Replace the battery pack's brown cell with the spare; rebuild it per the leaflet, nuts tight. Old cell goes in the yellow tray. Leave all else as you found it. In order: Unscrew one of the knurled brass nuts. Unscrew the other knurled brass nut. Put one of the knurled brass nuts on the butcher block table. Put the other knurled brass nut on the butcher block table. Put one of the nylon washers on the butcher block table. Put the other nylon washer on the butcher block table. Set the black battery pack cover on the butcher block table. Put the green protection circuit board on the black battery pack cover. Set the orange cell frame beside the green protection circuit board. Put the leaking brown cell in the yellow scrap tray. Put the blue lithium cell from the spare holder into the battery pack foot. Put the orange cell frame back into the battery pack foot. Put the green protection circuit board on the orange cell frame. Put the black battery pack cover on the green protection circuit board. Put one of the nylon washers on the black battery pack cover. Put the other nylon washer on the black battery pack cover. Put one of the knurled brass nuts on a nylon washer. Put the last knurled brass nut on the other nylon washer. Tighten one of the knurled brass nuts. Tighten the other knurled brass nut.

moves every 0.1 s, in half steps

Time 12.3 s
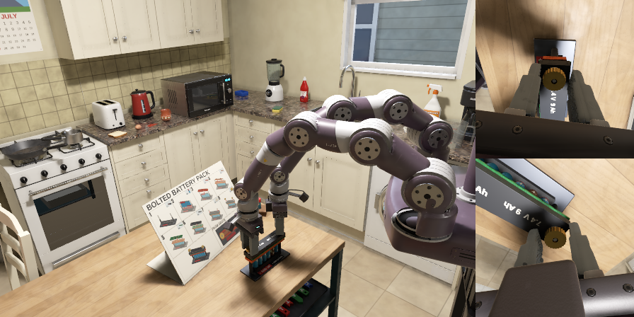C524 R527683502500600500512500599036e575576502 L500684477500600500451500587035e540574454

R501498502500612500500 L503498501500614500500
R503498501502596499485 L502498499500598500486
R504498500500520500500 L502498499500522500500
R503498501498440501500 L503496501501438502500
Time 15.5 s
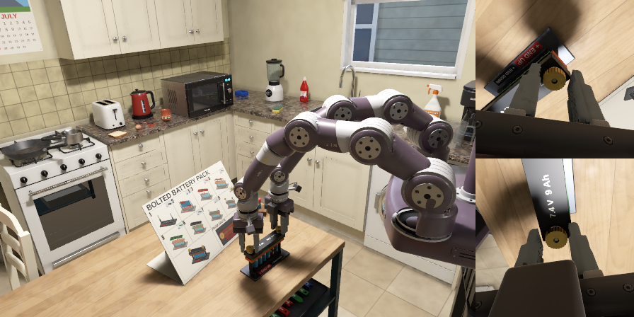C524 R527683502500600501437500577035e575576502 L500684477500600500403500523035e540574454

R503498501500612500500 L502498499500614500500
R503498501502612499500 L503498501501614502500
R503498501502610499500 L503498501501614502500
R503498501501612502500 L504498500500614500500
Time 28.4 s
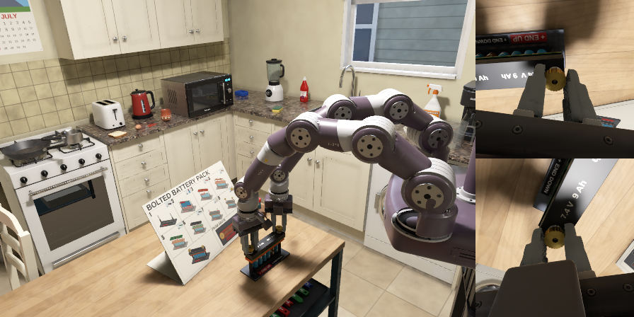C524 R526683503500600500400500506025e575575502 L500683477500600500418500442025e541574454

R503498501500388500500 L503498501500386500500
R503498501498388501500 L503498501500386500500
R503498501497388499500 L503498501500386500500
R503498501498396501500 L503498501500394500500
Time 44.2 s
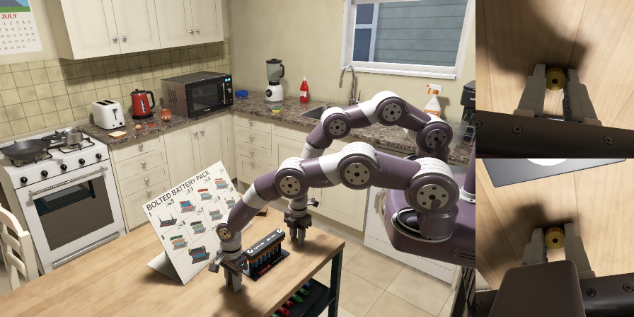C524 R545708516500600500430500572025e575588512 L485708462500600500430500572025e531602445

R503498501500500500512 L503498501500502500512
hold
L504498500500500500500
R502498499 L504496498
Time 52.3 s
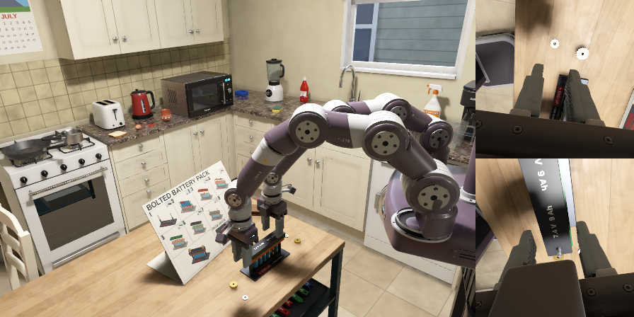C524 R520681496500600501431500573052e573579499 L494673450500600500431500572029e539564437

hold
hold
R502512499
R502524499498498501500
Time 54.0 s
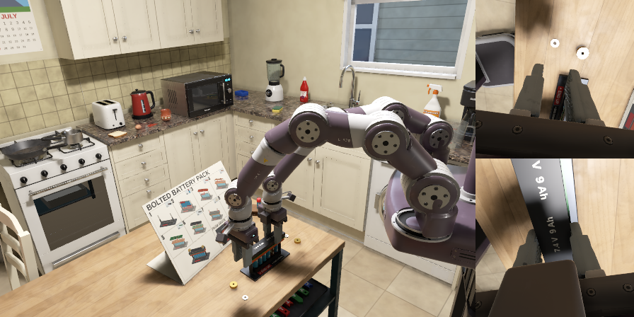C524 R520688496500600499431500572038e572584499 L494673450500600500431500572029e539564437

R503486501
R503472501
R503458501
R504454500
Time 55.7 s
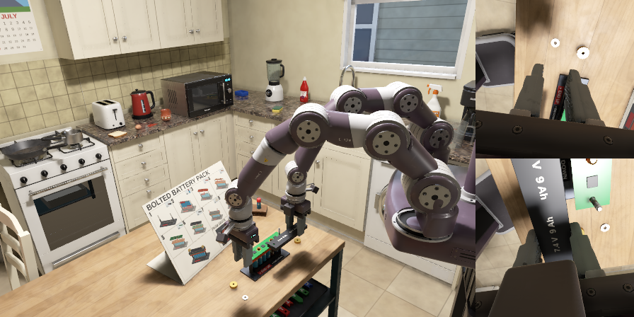C524 R542684498500600500431500572038e580569499 L494673450500600500431500572029e539564437

R562582506
R555578505
R545566504
R530554502
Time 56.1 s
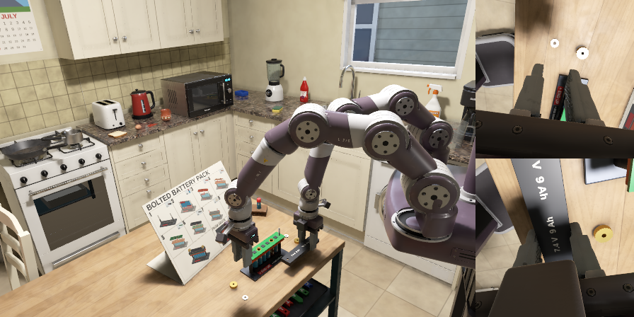C524 R552701499500600500431500572038e578579500 L494673450500600500431500572029e539564437

R516546501
R504530500
R503516501
hold
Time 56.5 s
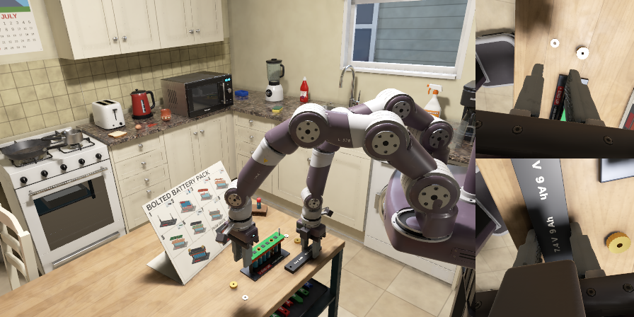C524 R554708499500600500431500572038e577585500 L494673450500600500431500572029e539564437

hold
hold
R501500502
hold
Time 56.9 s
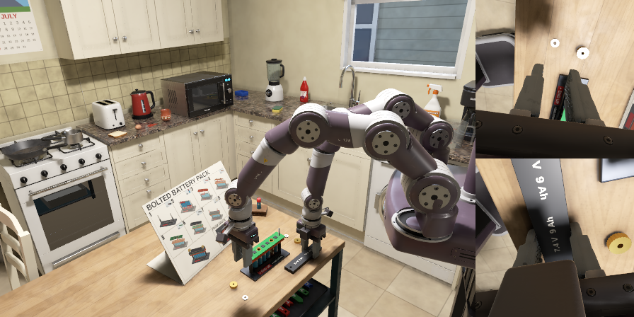C524 R554709499500600500431500572038e577585500 L494673450500600500431500572029e539564437

R503500501
hold
hold
hold
R502498499500498500512
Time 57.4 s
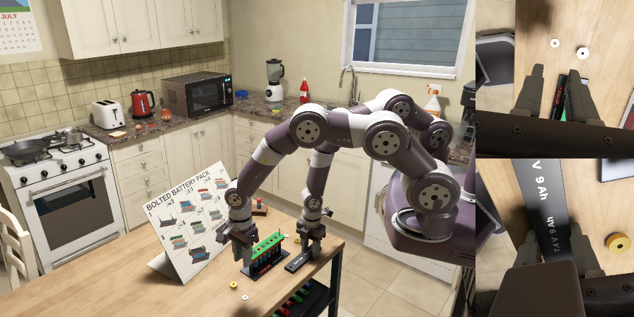C524 R554709499500600500431500572038e577585500 L494673450500600500431500572029e539564437

hold
hold
hold
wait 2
R503472501
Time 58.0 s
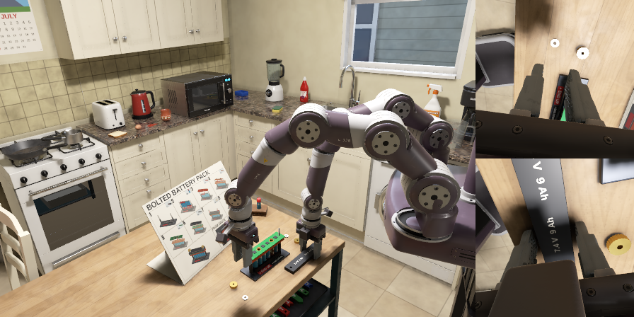C524 R554709499500600500430500572050e577585499 L494673450500600500431500572029e539564437

R498446501
R477424499
R453414497500500500503
R442406496
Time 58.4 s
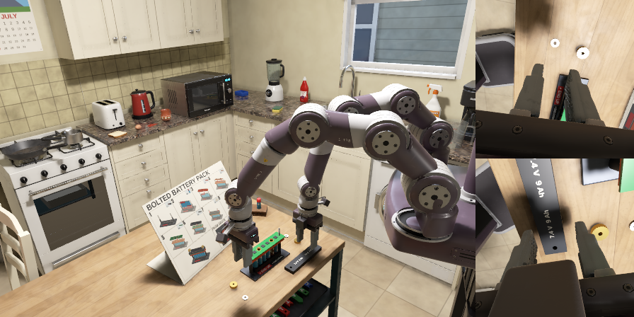C524 R549694498500600500430500572053e579574499 L494673450500600500431500572029e539564437

R437408496
R432424495
R427448495500502500503
R420478494
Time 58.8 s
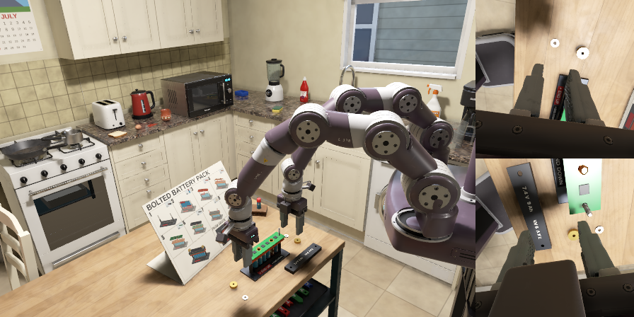C524 R535679497500600500431500572056e579568499 L494673450500600500431500572029e539564437

R420504494
R436524495
R456532498
R479522499
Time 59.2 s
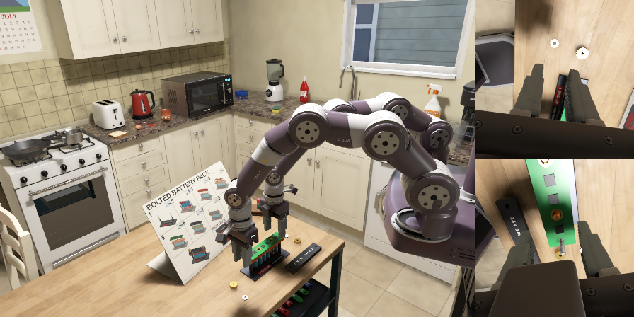C524 R521682496501600500431500572056e573579499 L494673450500600500431500572029e539564437

hold
hold
hold
R504512503
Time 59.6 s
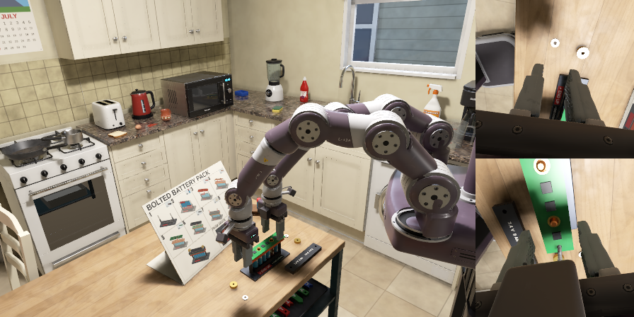C524 R520683496500600500431500572056e573580499 L494673450500600500431500572029e539564437

R504522503
R505526502
R503520501
R504514500
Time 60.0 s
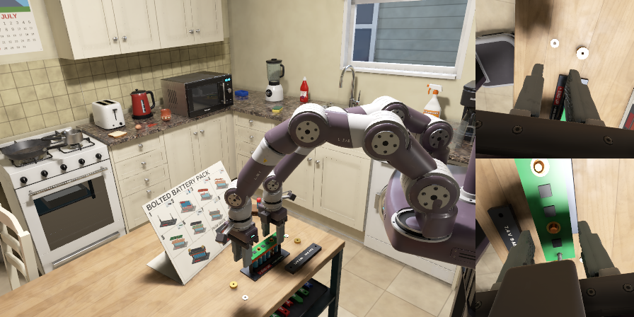C524 R520688497500600500431500572056e572584499 L494673450500600500431500572029e539564437

R503506501
hold
hold
R503498501498500501481
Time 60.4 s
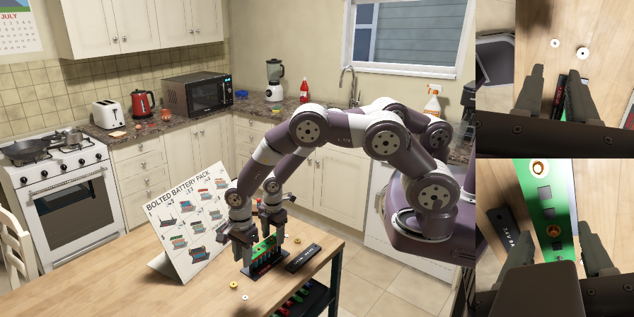C524 R520689497500600500431500572056e572585499 L494673450500600500431500572029e539564437

hold
R503498501500500500500
hold
hold
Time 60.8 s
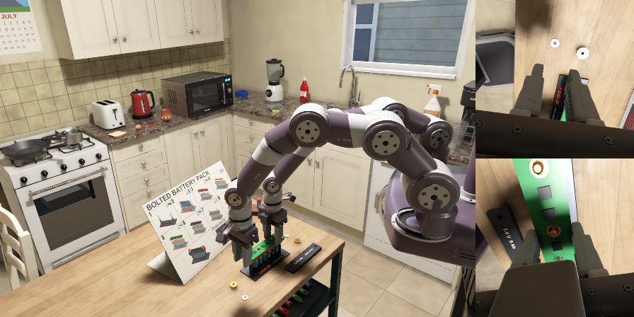C524 R520689497500600500431500572042e572585499 L494673450500600500431500572029e539564437

R504498500500500500494
hold
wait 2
R503486501
R503472501
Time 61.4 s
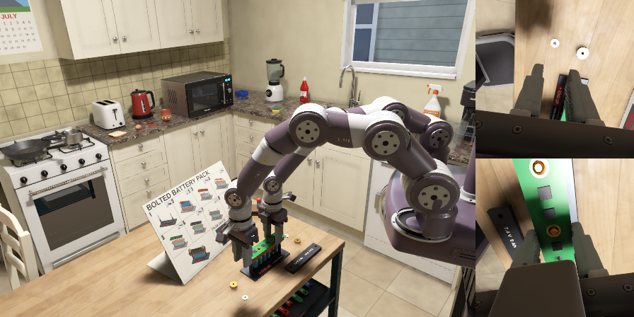C524 R520688496500600500431500572042e572584499 L494673450500600500431500572029e539564437

R503458501
R503454501
R503458501
R503468501
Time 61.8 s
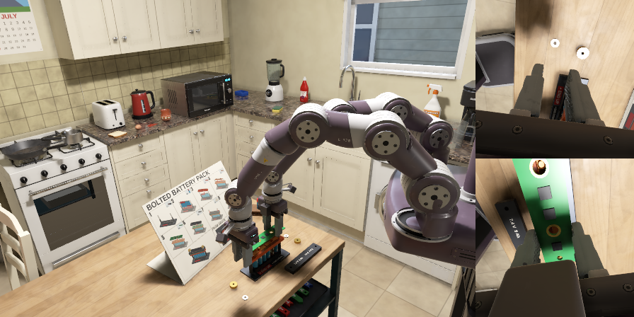C524 R520679496500600500431500572042e573578499 L494673450500600500431500572029e539564437

R503484501
R503494501
hold
hold
R526496502
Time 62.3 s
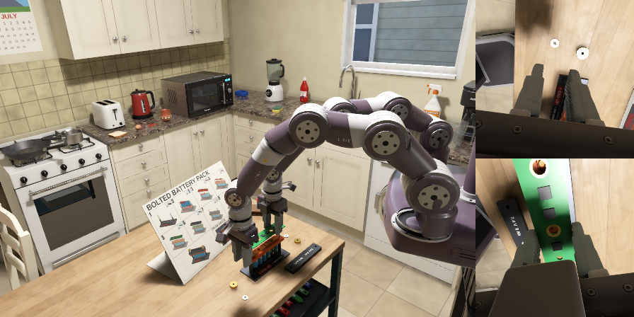C524 R520678496500600500431500572042e574576499 L494673450500600500431500572029e539564437

R552496505
R575500506
R590512508
R587536507
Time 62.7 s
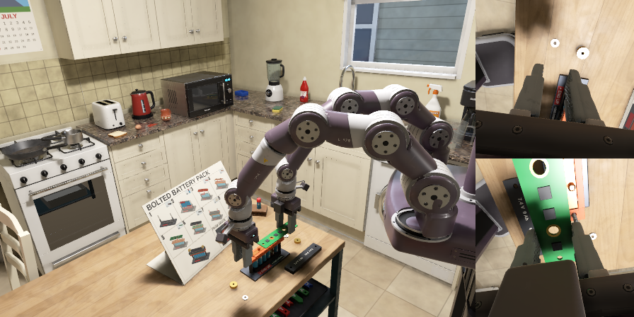C524 R534679497499600500431500572042e579568499 L494673450500600500431500572029e539564437

R580558506
R571570506
R566572506500498500500
R555564505
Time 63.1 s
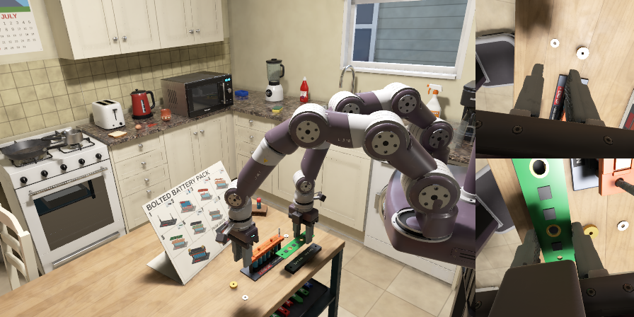C524 R549694499500600500430500572042e579574500 L494673450500600500431500572029e539564437

R540554504
R523546501
R512540501
R504524500
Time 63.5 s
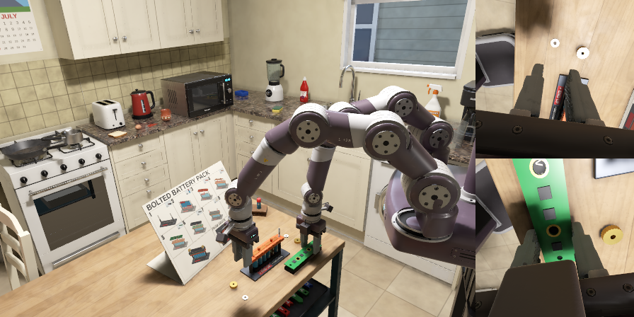C524 R554704499500600500430500572042e578582500 L494673450500600500431500572029e539564437

R501510502500500500512
hold
R503504501
hold
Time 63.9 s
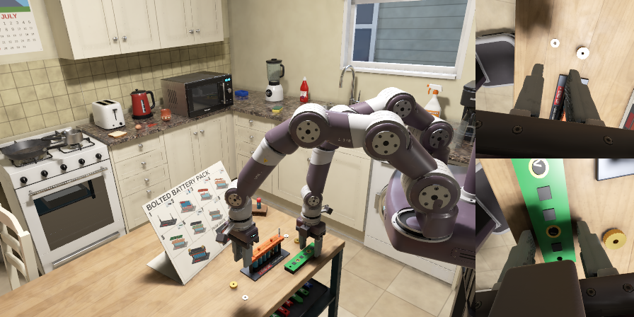C524 R554706499500600500430500572054e577583500 L494673450500600500431500572029e539564437

hold
hold
R503474501
R498448501
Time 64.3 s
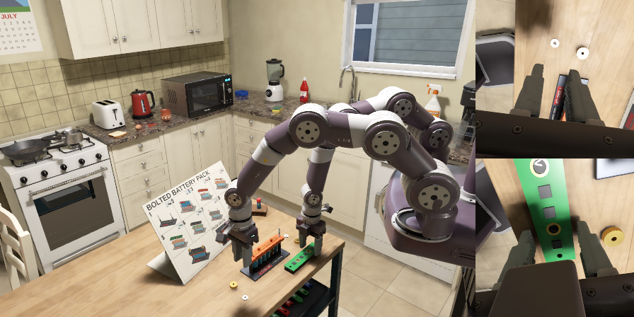C524 R554703499500600500430500572054e578582500 L494673450500600500431500572029e539564437

R477428499
R453420495500500500497
R439414496
R437414496500502500500
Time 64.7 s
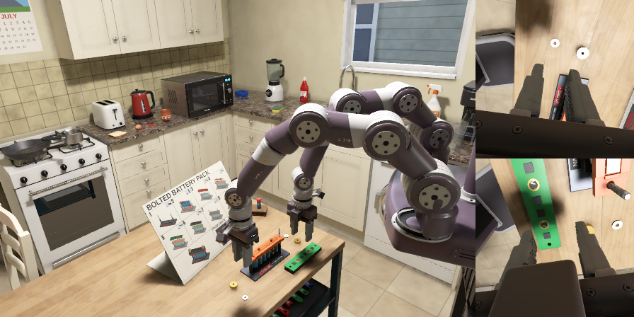C524 R544686498500600500430500572051e580570500 L494673450500600500431500572029e539564437

R433430497
R427454495500500500496
R423484495500500500500
R423506495
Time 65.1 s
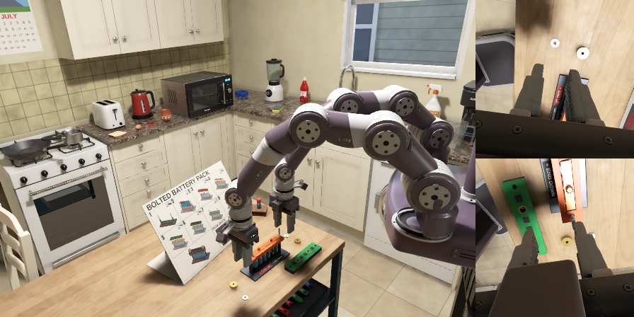C524 R528678497501600500431500572047e577570499 L494673450500600500431500572029e539564437

R439522496
R458530497
R481522498
hold
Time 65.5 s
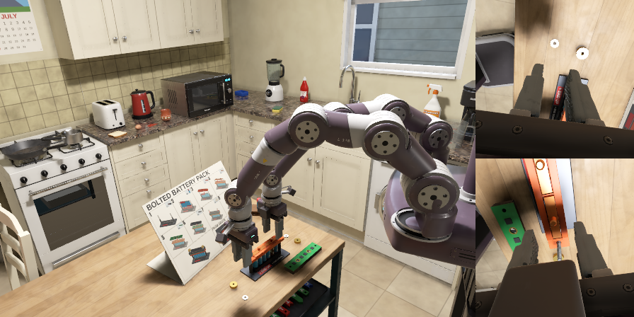C524 R520683497501600500431500572047e573580499 L494673450500600500431500572029e539564437

hold
hold
R503516501
R503534501
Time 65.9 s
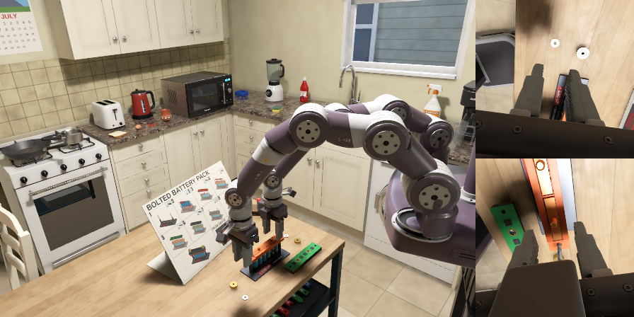C524 R520685496500600500431500572047e573581499 L494673450500600500431500572029e539564437

R503542501
R503534501
R503522501
R503508501
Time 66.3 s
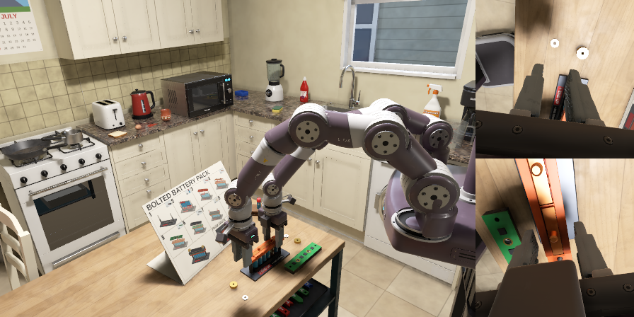C524 R520692497500600500431500572047e571587499 L494673450500600500431500572029e539564437

hold
hold
hold
R503500501498500501479
hold
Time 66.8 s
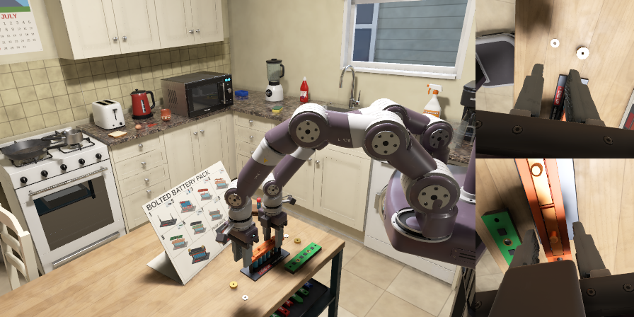C524 R520692496500600500431500572032e571588499 L494673450500600500431500572029e539564437

hold
hold
R503498501500500500492
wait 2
R503488501
R504476500
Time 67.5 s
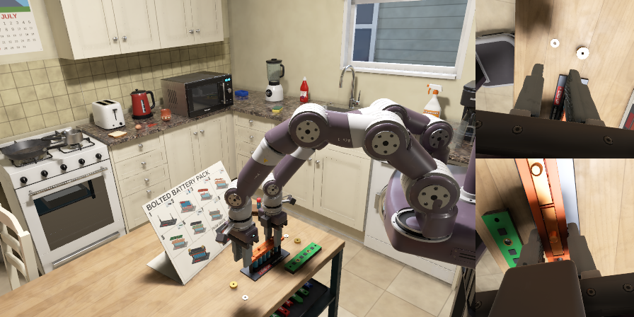C524 R520692497500600500431500572032e571587499 L494673450500600500431500572029e539564437

R503462501
R503452501
R503448501
R503450501
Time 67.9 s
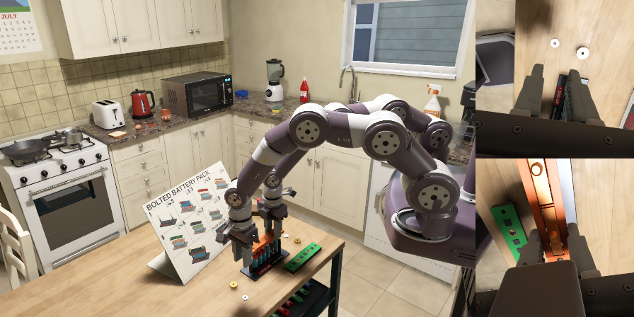C524 R520683497500600500431500572032e573580499 L494673450500600500431500572029e539564437

R503462501
R503474501
R503486501
hold
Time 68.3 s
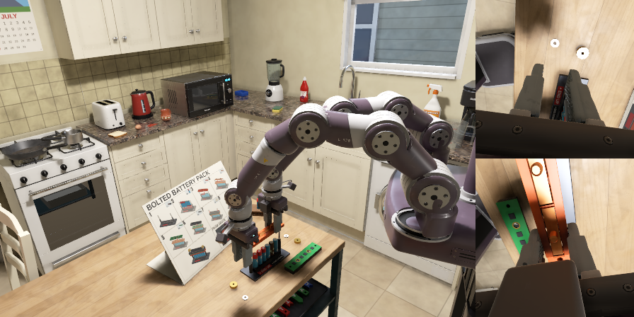C524 R520677497500600500431500572032e574576499 L494673450500600500431500572029e539564437

hold
R522498500
R546498501
R569504503
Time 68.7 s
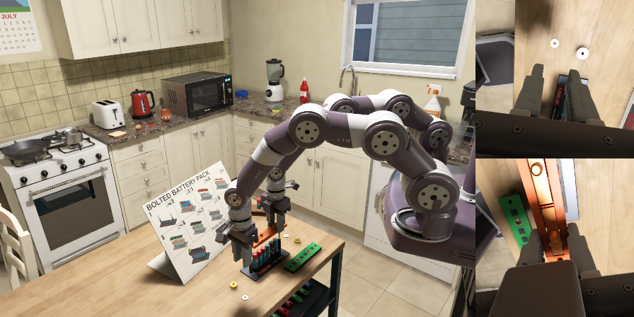C524 R524677497500600500431500572032e576573499 L494673450500600500431500572029e539564437

R583516504
R585538503
R581556503
R573566503500498500500
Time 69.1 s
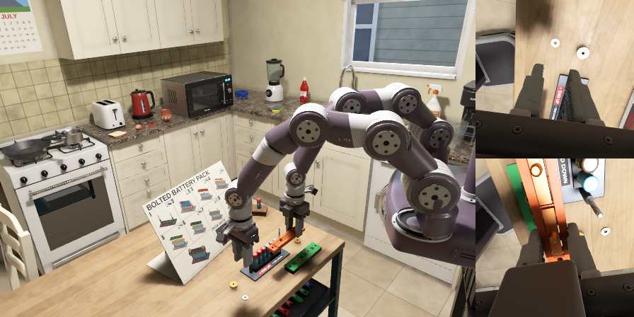C524 R541685497500600500431500572032e579570499 L494673450500600500431500572029e539564437

R567566503
R556556503
R538544500
R521540501
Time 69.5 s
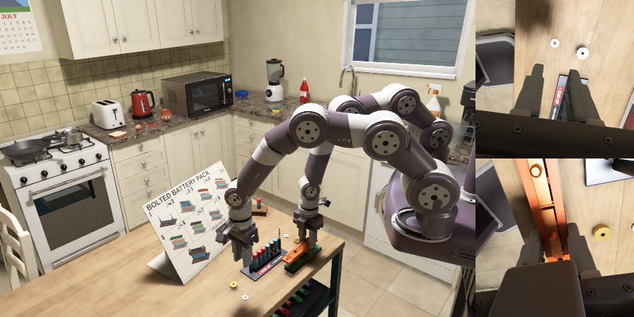C524 R552698497500600500430500572032e579576499 L494673450500600500431500572029e539564437

R509536500
R503522501
R500510500501500502511
hold
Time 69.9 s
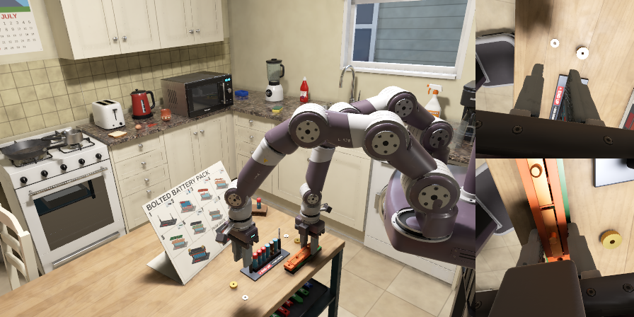C524 R553703497500600500430500572042e578581499 L494673450500600500431500572029e539564437

hold
hold
hold
hold
R503470501 L513502520
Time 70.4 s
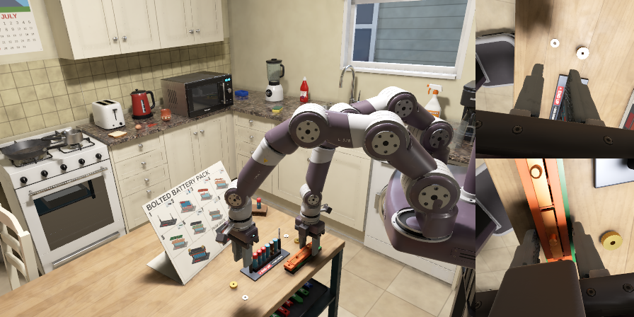C524 R553703497500600500430500572043e578581499 L494673450500600500431500572029e539564437

R503442501 L527506543
R503420501 L539510567
R501408511 L547512582500500500503
R494404550 L553514590
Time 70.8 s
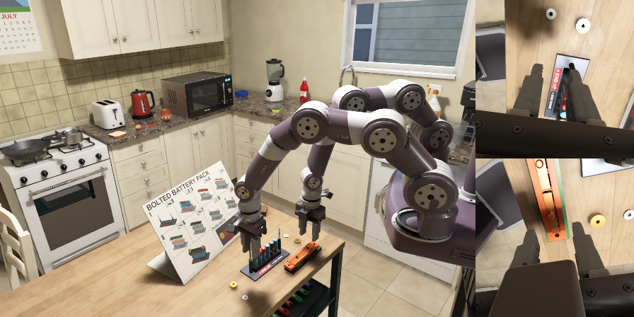C524 R552686499499600500430499572043e582568499 L502676465500600500431500572032e542565445

R490410589 L553516590
R491428583 L551522590
R496448554 L550528587
R500472522 L547534582
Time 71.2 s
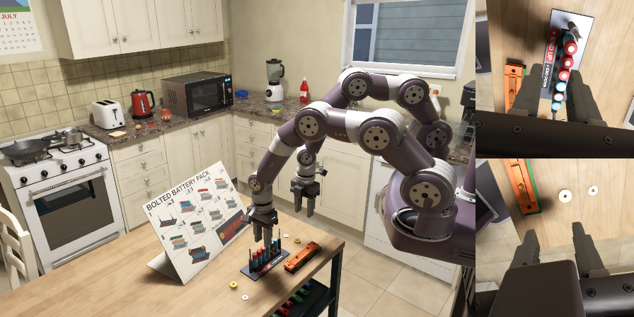C524 R551673514499600500430500572043e587557509 L512681484500600499431501572032e547568457

R501488506 L544534576
L537528562
L527520544
R502498499 L514510522
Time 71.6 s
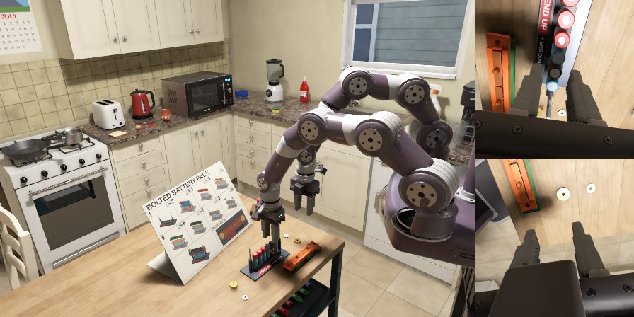C524 R551672514499600500430499572043e588556509 L519687495500600499431501572032e551574466

hold
L502498499
hold
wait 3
L501498497
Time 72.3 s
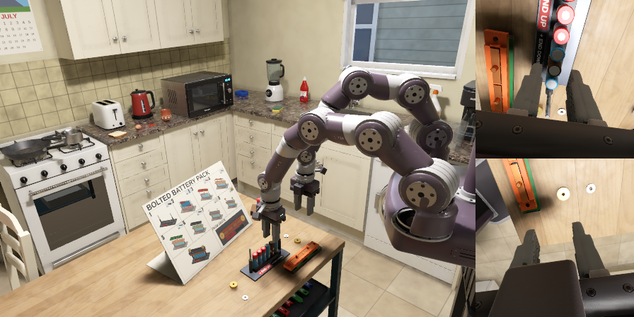C524 R551672514499600500430499572043e588556509 L519687496500600500431500572032e551575467

hold
hold
hold
L502514499
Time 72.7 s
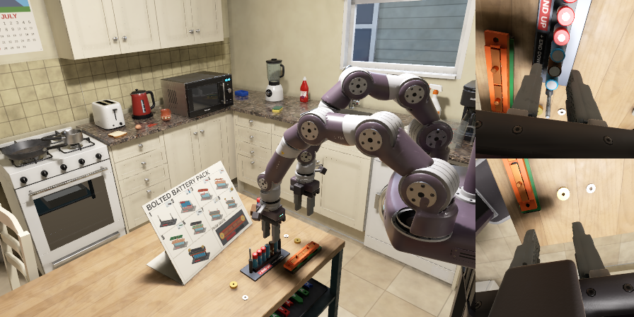C524 R551672514499600500430499572043e588556509 L519687495500600500431500572032e551575466

L502530499
L502536499
L502530499
L502518499501498502500
